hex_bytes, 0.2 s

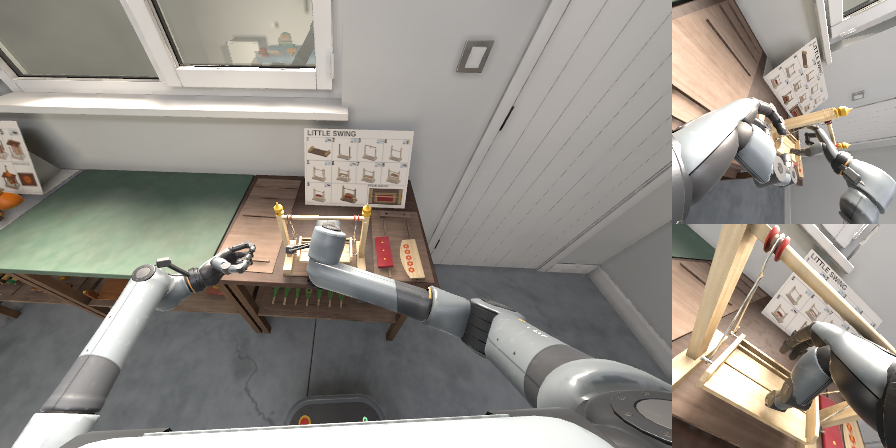R -34 560 437, 0 98 19, 1 -19 98, 65, tips 17 6 123, 27 87 125, 6 88 125, -13 40 66. L -228 516 345, 99 -16 -3, -9 -34 -94, 17, tips 17 -23 107, 26 -69 109, 6 -44 74, -13 -41 66. Base. Camera 1418, 0 74 67, 100 0 0

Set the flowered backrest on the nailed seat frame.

7FE7A57A865F7E87F9528800800800800800800800800800800800800800800800800800800D34800800800800800800800800800800800800800800800
